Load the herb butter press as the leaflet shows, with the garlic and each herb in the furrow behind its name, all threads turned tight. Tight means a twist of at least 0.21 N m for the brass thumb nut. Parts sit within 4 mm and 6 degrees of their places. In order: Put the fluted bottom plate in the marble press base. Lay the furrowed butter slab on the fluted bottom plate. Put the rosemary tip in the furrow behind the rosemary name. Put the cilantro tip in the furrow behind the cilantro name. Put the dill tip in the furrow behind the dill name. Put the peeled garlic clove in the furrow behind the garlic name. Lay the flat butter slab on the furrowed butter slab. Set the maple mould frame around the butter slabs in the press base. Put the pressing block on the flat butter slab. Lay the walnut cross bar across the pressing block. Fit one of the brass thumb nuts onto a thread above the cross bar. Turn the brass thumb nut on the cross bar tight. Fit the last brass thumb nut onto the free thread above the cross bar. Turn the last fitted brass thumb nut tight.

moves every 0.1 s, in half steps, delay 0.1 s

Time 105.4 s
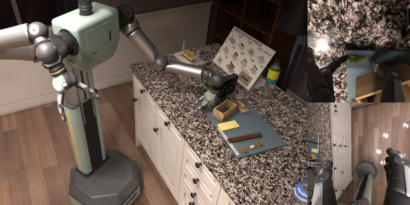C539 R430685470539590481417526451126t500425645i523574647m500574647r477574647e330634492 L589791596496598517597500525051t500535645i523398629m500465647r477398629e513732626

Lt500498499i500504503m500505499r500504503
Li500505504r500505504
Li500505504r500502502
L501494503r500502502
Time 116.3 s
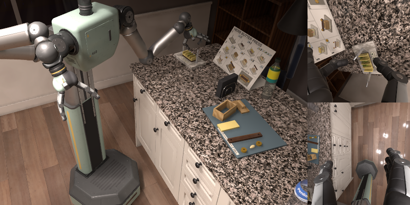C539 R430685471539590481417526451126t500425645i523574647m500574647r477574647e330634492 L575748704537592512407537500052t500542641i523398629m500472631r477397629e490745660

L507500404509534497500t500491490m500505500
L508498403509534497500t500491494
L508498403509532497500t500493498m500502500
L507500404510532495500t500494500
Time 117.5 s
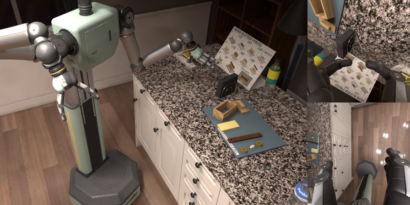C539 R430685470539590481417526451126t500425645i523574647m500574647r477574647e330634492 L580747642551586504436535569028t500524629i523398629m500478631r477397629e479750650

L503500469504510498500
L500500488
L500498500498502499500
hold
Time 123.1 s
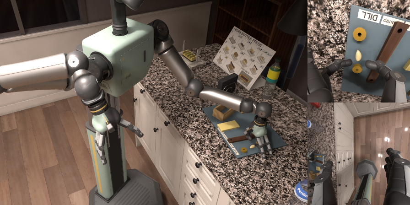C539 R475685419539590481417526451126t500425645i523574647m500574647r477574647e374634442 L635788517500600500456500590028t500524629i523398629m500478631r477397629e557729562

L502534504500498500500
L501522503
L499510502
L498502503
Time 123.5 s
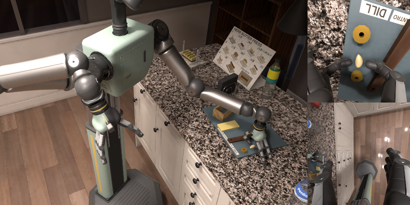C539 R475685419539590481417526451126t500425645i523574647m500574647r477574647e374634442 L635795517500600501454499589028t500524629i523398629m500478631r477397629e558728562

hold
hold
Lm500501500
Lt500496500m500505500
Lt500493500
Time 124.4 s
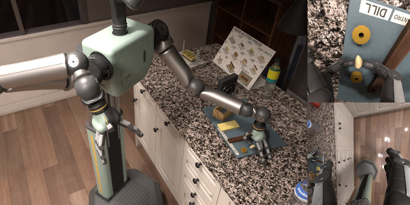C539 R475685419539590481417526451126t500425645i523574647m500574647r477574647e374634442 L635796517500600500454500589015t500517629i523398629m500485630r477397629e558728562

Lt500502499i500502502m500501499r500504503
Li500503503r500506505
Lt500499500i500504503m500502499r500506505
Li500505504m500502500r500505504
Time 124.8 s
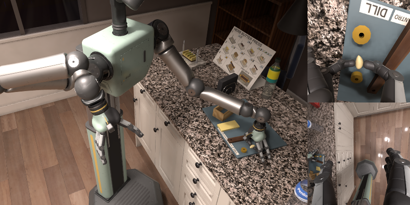C539 R475685419539590481417526451126t500425645i523574647m500574647r477574647e374634442 L635796517500600500454500589015t500519628i523400631m500486629r477402633e558728562

Li500505504r500504503
Lr500503502
Li500504503r500502502
Lt500499500
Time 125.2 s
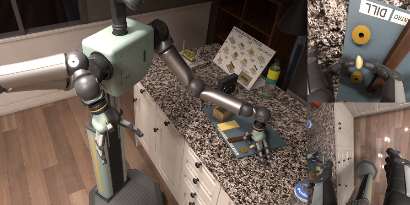C539 R475685419539590481417526451126t500425645i523574647m500574647r477574647e374634442 L635796517500600500454500589014t500518628i523405635m500486630r477406636e558728562

Lm500502500
Lr500500499
Lr500498498
Lt500498500r500499499
Lr500501501
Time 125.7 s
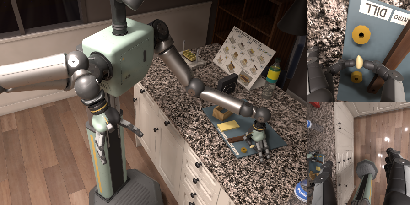C539 R475685419539590481417526451126t500425645i523574647m500574647r477574647e374634442 L635796517500600500454500589014t500518628i523407636m500486630r477406636e558728562

hold
hold
L501496503
L501492503
L499484502
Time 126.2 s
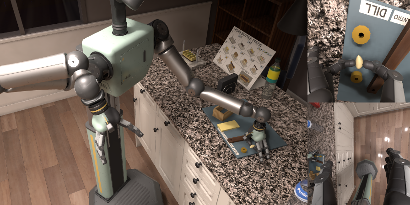C539 R475685419539590481417526451126t500425645i523574647m500574647r477574647e374634442 L635796517500600500454500589014t500518629i523407636m500486630r477407637e558728562

L499472502m500503498
L498462506498500499500m500502499
L504444519496500495500t500499500
L506444528497500493500t500497500i500490493m500500501r500490492
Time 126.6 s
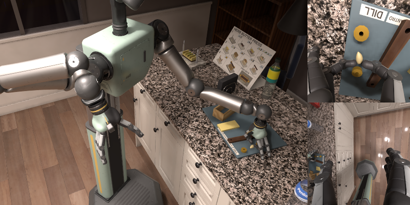C539 R475685419539590481417526451126t500425645i523574647m500574647r477574647e374634442 L635790517501600500454500589010t500517628i523407636m500488629r477407637e557729562

L506468520t500499500i500492494m500501500r500491493
Li500492494m500499501r500492494
L500500500500500500500m500500501
L500498500t500499500i500502501m500502500r500501501
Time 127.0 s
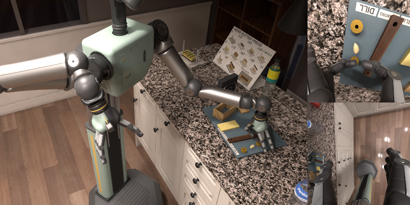C539 R475685419539590480417526451126t500425645i523574647m500574647r477574647e374634442 L637783521504600499454503589009t500515629i523398630m500489630r477398630e556731564

Li500500499m500499500r500499499
Li500499499m500499500
L498494503t500502500m500496500
L497482501500498500500t500505500m500493500r500498498
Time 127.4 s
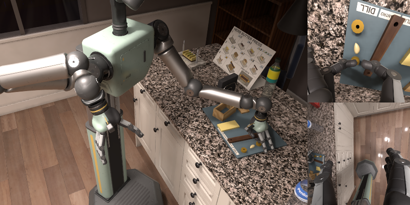C539 R475685419539590481417526451126t500425645i523574647m500574647r477574647e374634442 L637783520504600499454503589008t500515629i523398630m500488630r477399631e556731564

L496478495499494502500t500509500m500491500
L491494487501488506500m500492500
L490512486503484507500
L494526491502490504500
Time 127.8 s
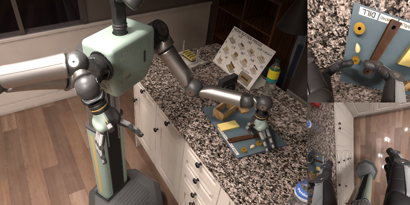C539 R475685419539590481417526451126t500425645i523574647m500574647r477574647e374634442 L636780519502600499450502587023t500521629i523397629m500480630r477399631e556730563

L498528499499496502500
L498516503
hold
hold
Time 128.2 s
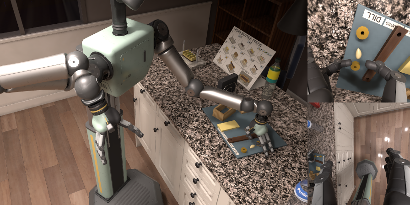C539 R475685419539590481417526451126t500425645i523574647m500574647r477574647e374634442 L635785517500600500446500584028t500524628i523397629m500478630r477399631e557729562

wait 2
L501500503
hold
L502500504
hold
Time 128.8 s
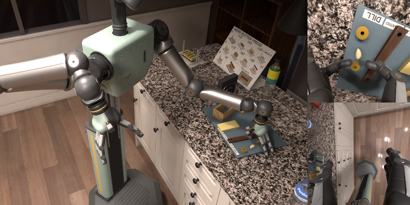C539 R475685419539590481417526451126t500425645i523574647m500574647r477574647e374634442 L635786517500600500446500584028t500524628i523397629m500478630r477399631e557729562

hold
L498508503
L498522503
L497534501
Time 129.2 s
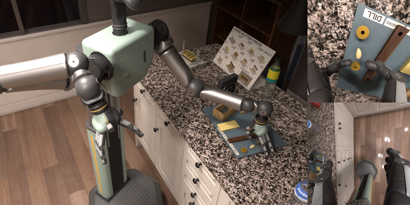C539 R475685419539590481417526451126t500425645i523574647m500574647r477574647e374634442 L635787517500600500446500584028t500524628i523397629m500478630r477399631e557729562

L499538502501498498500
L499532502
L498524503500500500500
hold
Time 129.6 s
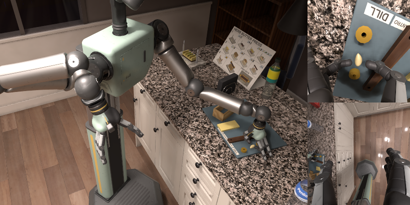C539 R475685419539590481417526451126t500425645i523574647m500574647r477574647e374634442 L635794517500600500445500584028t500524628i523397629m500478630r477399631e557729562

hold
hold
L501502503
hold
Lt500500501m500500501
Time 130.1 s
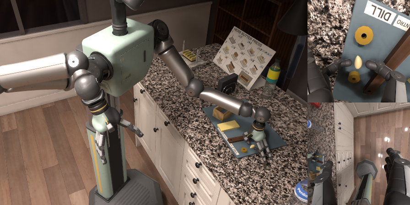C539 R475685419539590481417526451126t500425645i523574647m500574647r477574647e374634442 L635796517500600500446500584028t500524628i523397629m500478630r477399631e557729562

L498502503
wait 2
Lt500496500m500503500
Lt500493500m500507500
Lm500505500
Lt500497500m500504500
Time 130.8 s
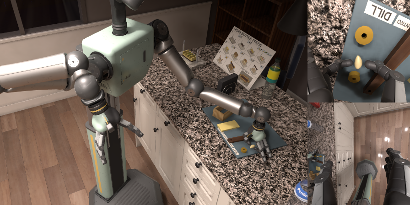C539 R475685419539590481417526451126t500425645i523574647m500574647r477574647e374634442 L635796517500600500446500584023t500521628i523397629m500481630r477399631e557729562

Lt500498501m500504501
Lm500504501
Lt500497500m500501500
Lt500500499i500502502m500502499r500499499
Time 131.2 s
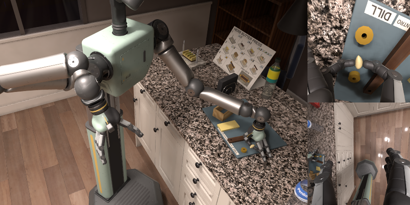C539 R475685419539590481417526451126t500425645i523574647m500574647r477574647e374634442 L635796517500600500446500584014t500518629i523397629m500485631r477399631e557729562

Li500505504r500501501
Lt500500499i500506505m500503499r500502501
Lt500499500i500505504r500502501
Li500505504r500501501
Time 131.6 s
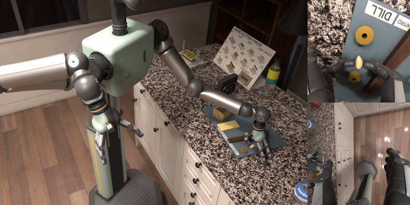C539 R475685419539590481417526451126t500425645i523574647m500574647r477574647e374634442 L635796517500600500446500584014t500518628i523402633m500486630r477402633e557729562

Lr500504503
hold
Li500502501r500503502
Lr500502501
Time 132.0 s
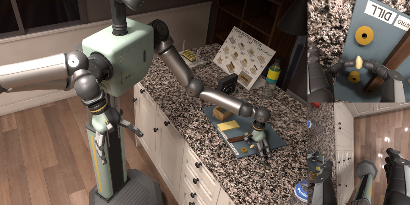C539 R475685419539590481417526451126t500425645i523574647m500574647r477574647e374634442 L635796517500600500446500584014t500517628i523407637m500486630r477407636e557729562

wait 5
L500500504
L500496504
L498490503
L498480503
L499466502
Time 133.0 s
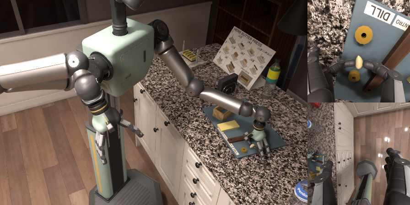C539 R475685419539590481417526451126t500425645i523574647m500574647r477574647e374634442 L635795517500600500446500584014t500518629i523407637m500486630r477407636e557729562

L502450511499500497500
L509434527496502491500
L516438553494504484500
L524458577493506477500
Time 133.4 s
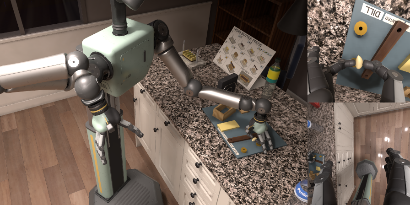C539 R475685419539590481417526451126t500425645i523574647m500574647r477574647e374634442 L637783521505600498446504584014t500518629i523407637m500486630r477407636e555731564

L529474592493506474500
L533480597493506477500
L534484595497508486500
L535488594500508496500
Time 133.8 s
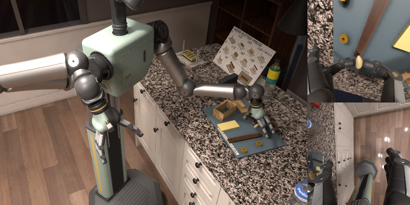C539 R475685419539590480417526451126t500425645i523574647m500574647r477574647e374634442 L644777543522597492453518587014t500518629i523407637m500486630r477407636e549739576

L538488593504506505500
L536490592508506517500
L535500591508508524500
L534518588509506527500
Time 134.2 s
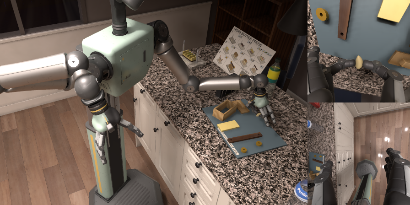C539 R475685419539590481417526451126t500425645i523574647m500574647r477574647e375634442 L652775560514599495456511589014t500518629i523407637m500486630r477407636e555736579

L526542571508504521500
L516566546506502513500
L504570519
L500552507
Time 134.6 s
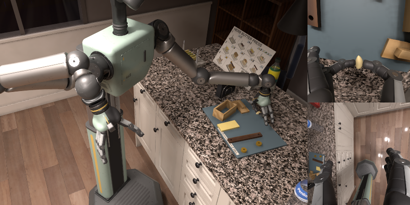C539 R475685419539590480417526451126t500425645i523574647m500574647r477574647e374634442 L657788574500600500458500591014t500518629i523407637m500486630r477407636e568726585

L497530501
L498512499
L497502501500502500500
hold
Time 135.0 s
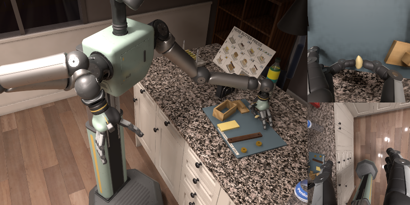C539 R475685419539590481417526451126t500425645i523574647m500574647r477574647e374634442 L657793574500600500459500591014t500518629i523407637m500486630r477407636e568725586

L499498502500500500500
hold
hold
L497496501
L497498501
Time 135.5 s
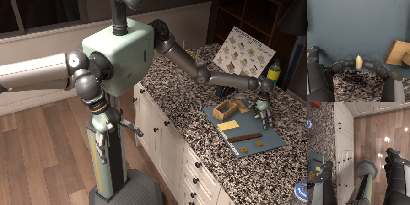C539 R475685419539590480417526451126t500425645i523574647m500574647r477574647e374634442 L657793574500600500459500591014t500518629i523407637m500486630r477407636e568725586

L497504501
L496510500
L497510498
L498510499
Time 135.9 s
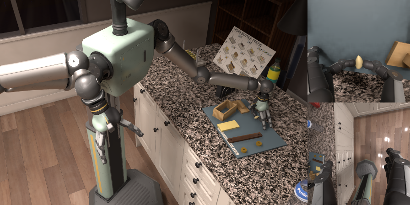C539 R475685419539590480417526451126t500425645i523574647m500574647r477574647e374634442 L656794573500600500459500591014t500518629i523407637m500486630r477407636e568725586

L497506501
hold
hold
hold
Lm500501500
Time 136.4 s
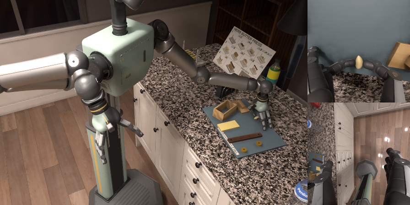C539 R475685419539590481417526451126t500425645i523574647m500574647r477574647e375634442 L657795573501600499459501591014t500518629i523406636m500486630r477406636e568725586

Lt500500499i500500501m500501500
Lt500501500i500500501m500499500
Li500500499
Lt500502500i500501500m500498499
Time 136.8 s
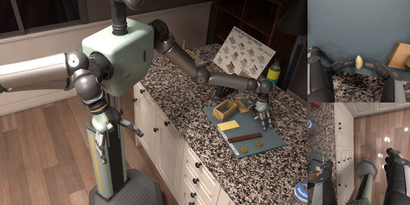C539 R475685419539590481417526451126t500425645i523574647m500574647r477574647e375634442 L657795573501600499459501591015t500518629i523405636m500485631r477406636e568726586

Lt500502500i500501500m500498500
Lt500505500i500500499m500495500r500499500
Lt500508500i500495496m500491500r500495496
Lt500511501i500493493m500489500r500493494
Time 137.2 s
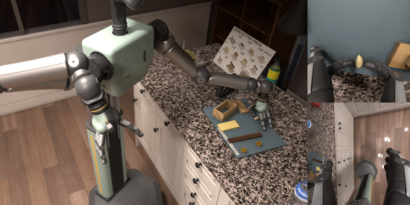C539 R475685419539590481417526451126t500425645i523574647m500574647r477574647e375634442 L657795573501600499459501591022t500521628i523407637m500482630r477405636e568726586

L497502501t500510501i500492492m500489500r500494495
Li500492492r500495496
Li500492492
Li500492492
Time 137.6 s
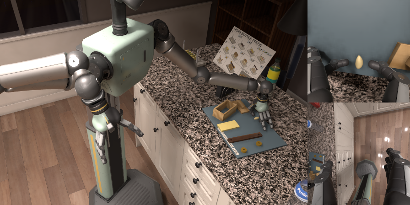C539 R475685419539590480417526451126t500425645i523574647m500574647r477574647e375634442 L657796573500600500459500591044t500531629i523401633m500470630r477398630e568725586

Lt500501500i500493492
Li500494495
Li500496496
L499488502i500499499
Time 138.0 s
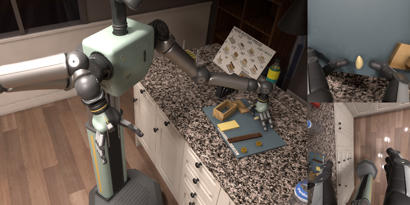C539 R475685419539590480417526451126t500425645i523574647m500574647r477574647e374634442 L656796573500600500459500591045t500533629i523397629m500469630r477398629e568725586

L499470502i500501501
L497442501
L497416501500502500500
L497412501500512500500
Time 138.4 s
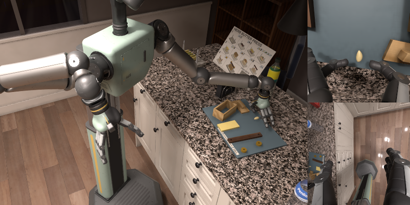C539 R475685419539590480417526451126t500425645i523574647m500574647r477574647e374634442 L657784573501600500459500591045t500533629i523397629m500469630r477398629e567726585

L496424502500526500500
L497450501500534500500
L499476502501536503500
L499492502501536503500
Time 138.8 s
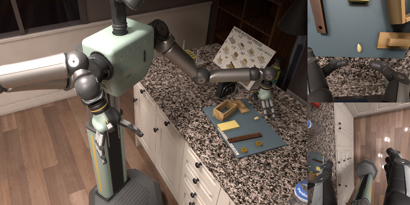C539 R475685419539590480417526451126t500425645i523574647m500574647r477574647e374634442 L656773573501600500478500598045t500533629i523397629m500469630r477398629e568726584

L499502502500536500500
L497506501500538500500
L497506501500538500500
L497504501500536500500
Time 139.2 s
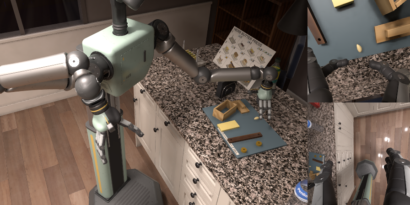C539 R475685419539590480417526451126t500425645i523574647m500574647r477574647e374634442 L656774573500600500510500600045t500533629i523397629m500469630r477398629e569724584

L497504501500536500500
L499502502498536499500
L499498502498536499500
L497496501500536500500
